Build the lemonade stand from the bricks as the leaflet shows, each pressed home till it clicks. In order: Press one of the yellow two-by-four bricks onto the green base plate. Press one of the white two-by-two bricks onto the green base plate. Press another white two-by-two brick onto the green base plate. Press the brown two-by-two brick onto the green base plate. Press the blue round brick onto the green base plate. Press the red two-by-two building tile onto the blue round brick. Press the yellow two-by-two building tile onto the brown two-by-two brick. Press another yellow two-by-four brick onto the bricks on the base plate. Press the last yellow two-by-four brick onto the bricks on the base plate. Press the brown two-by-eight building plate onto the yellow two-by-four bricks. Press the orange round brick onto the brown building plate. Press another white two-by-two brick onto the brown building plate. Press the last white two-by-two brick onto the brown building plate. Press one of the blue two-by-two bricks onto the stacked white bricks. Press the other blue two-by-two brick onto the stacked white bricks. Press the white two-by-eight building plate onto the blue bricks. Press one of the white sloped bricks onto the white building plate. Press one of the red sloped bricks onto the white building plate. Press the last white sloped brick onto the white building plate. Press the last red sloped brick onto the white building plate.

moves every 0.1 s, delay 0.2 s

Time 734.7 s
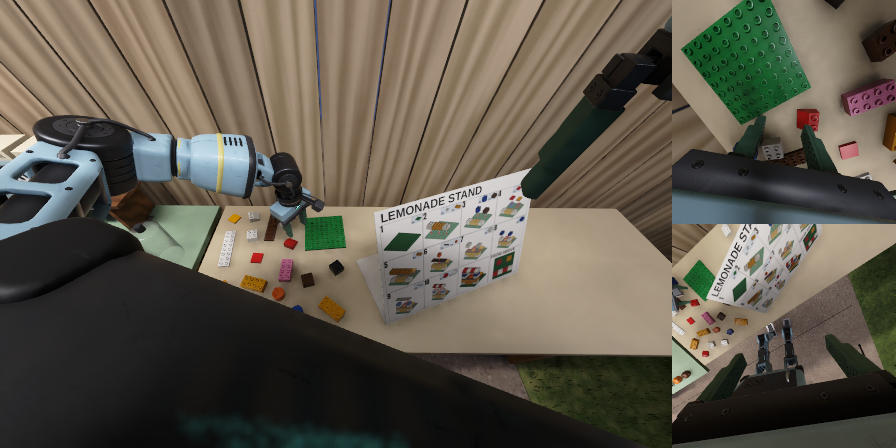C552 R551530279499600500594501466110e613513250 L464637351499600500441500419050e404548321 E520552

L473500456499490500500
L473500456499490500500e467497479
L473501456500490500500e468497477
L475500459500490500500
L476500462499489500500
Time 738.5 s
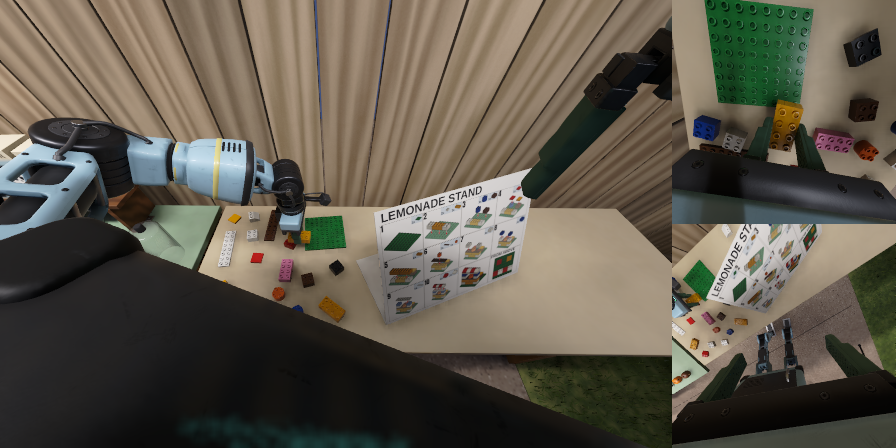C552 R551530279500600500594501466110e613513250 L468636345500600499495499400031e405549322 E520552

L523506528501494500500
L515509518501495500500
L508510510501497500500
L503507505
hold
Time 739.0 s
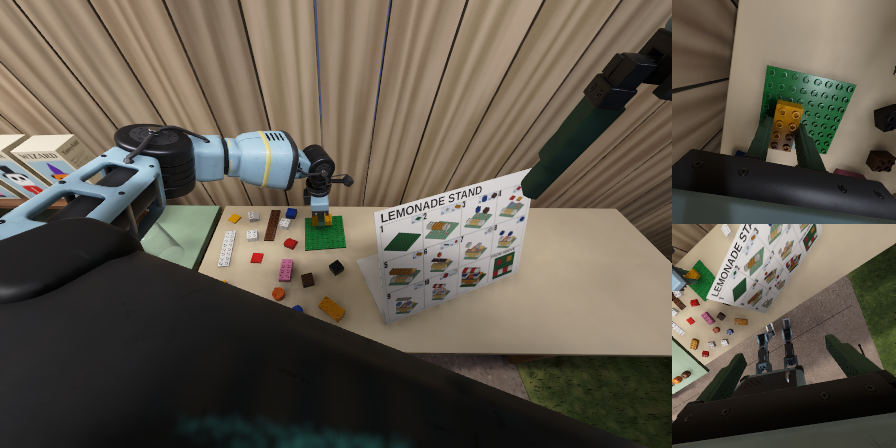C552 R551530279500600500594501466110e613513250 L484639364499600499507499400031e424554326 E520552

hold
hold
L499502499500499500500
L500503499
L500503499500500499500
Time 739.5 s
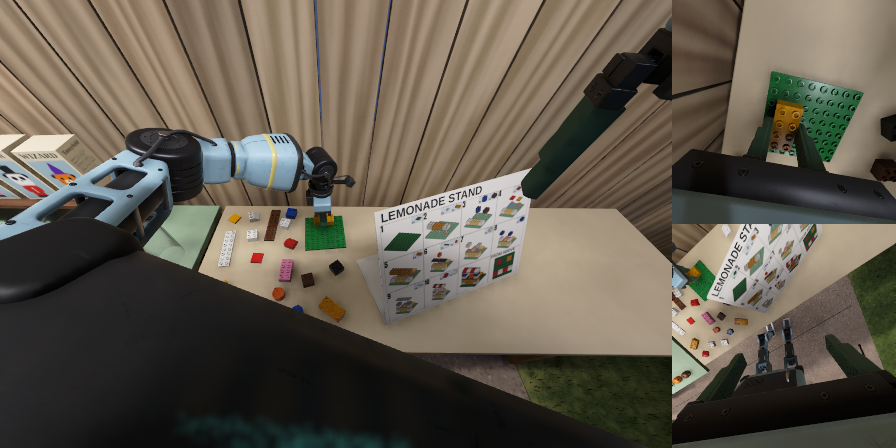C552 R551530279499600500594501466110e613513250 L485640365499600500508500400031e426555326 E520552

L500502500
L499503500
L500504500
L500505500
L500507499
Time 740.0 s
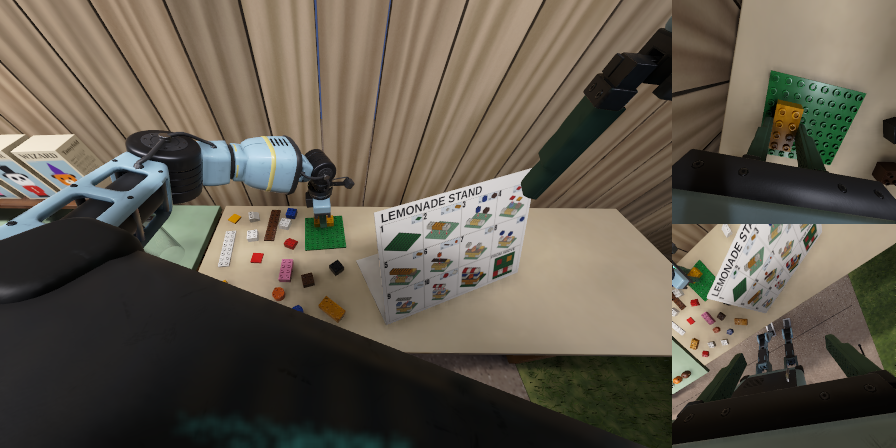C552 R551530279499600500594501466110e613513250 L485642365500600500509500400031e426556325 E520552

L500508499
hold
L500506499
L500504499
hold
hold
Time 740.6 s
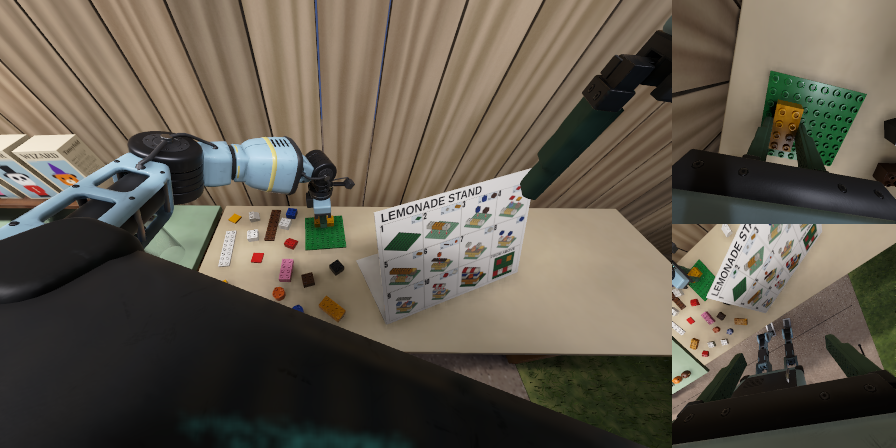C552 R551531279499600500594501466110e613513251 L485642365500600500509500400031e426557326 E520552

L500504499499500500512
hold
hold
hold
L500498500
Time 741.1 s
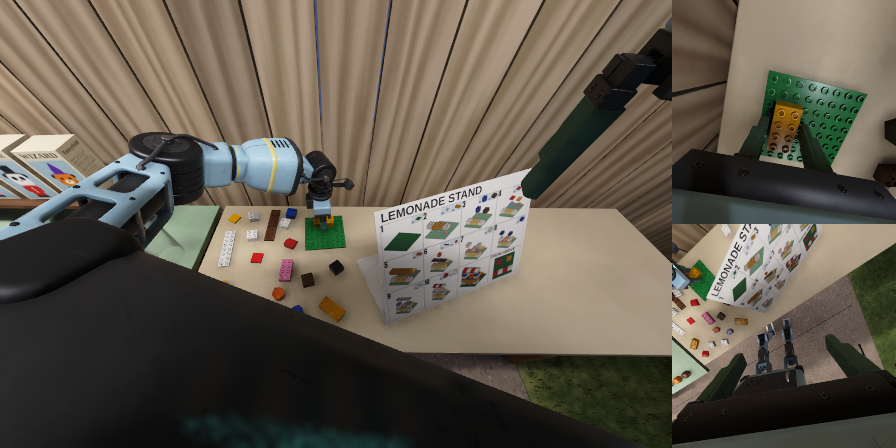C552 R551530279499600500594501466110e613513250 L485643364500600500509499400043e426557325 E520552

L500490500
L500483501
L500484501
L500491500501500501500
hold
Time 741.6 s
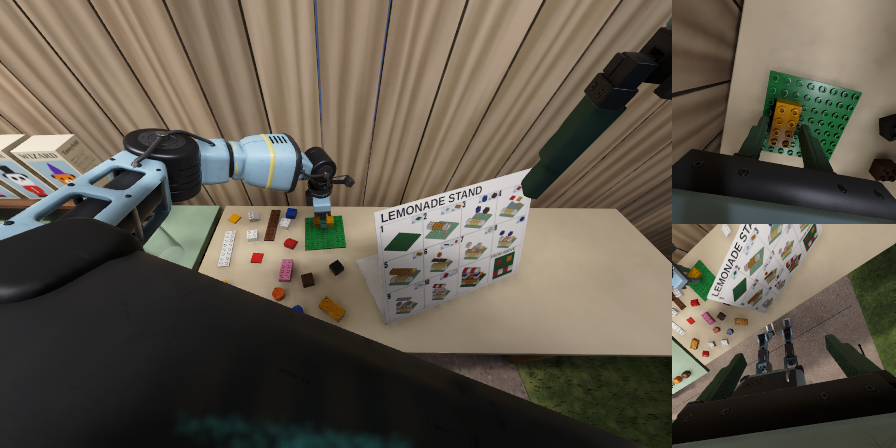C552 R551530279499600500594501466110e613512250 L485639365500600500509500400043e425555326 E520552

hold
hold
L500500500500500500471
hold
hold
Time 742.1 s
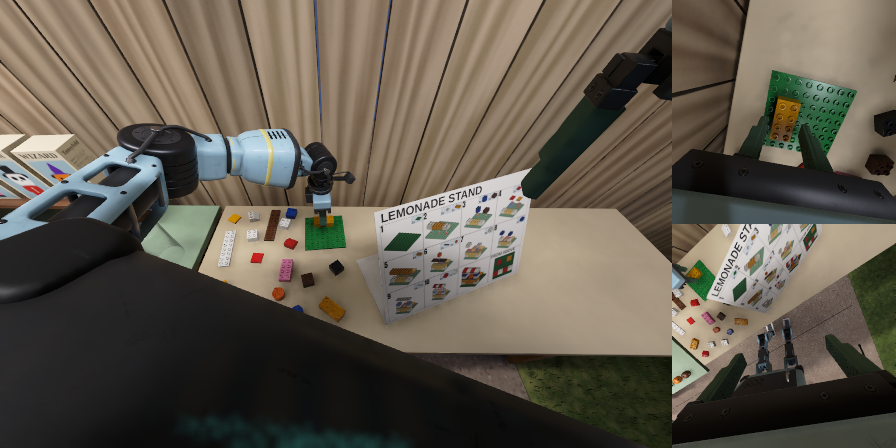C552 R551530279499600500594501466110e613513250 L485637365500600501509501400043e425554326 E520552

hold
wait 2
L500501500
L500504500
L500506500
L500507500
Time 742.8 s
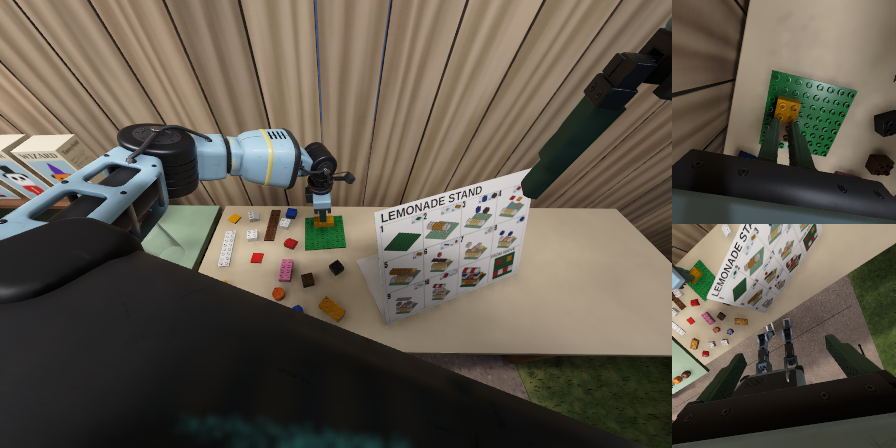C552 R551530279499600500594501466110e613513250 L485637365500600501509501400014e425554326 E520552

L500508500
L500511500
L500514500499500500500
L500517500
L500517499
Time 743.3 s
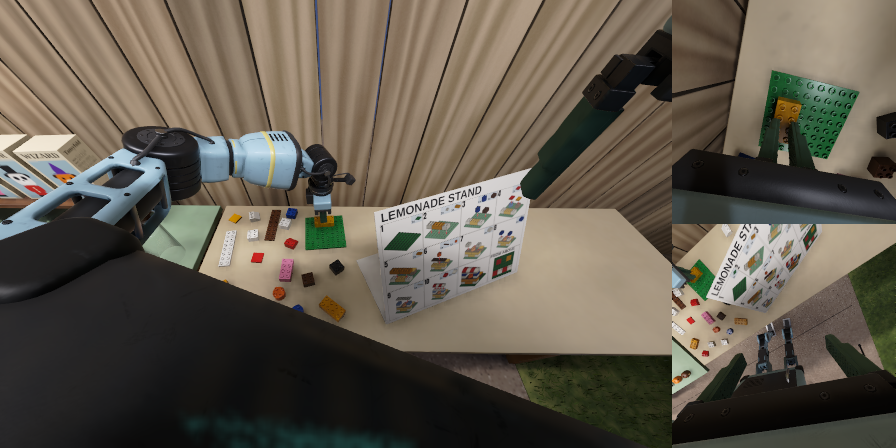C552 R551531279499600500594501466110e613513251 L485639365500600501509501400014e426555326 E520552

L500518499
L500516499
L500513499
L500509499e501500500
L500505499
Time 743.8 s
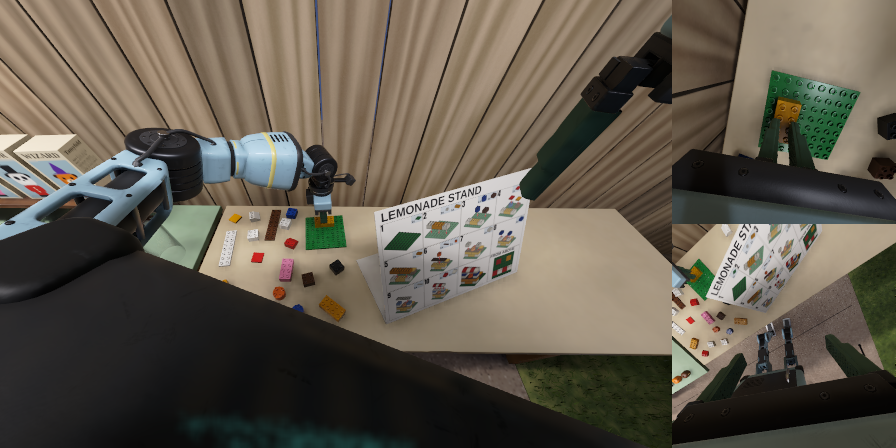C552 R551531279499600500594501466110e613513251 L485639366500600500509500400014e426555326 E520552

L500503499
hold
hold
hold
hold
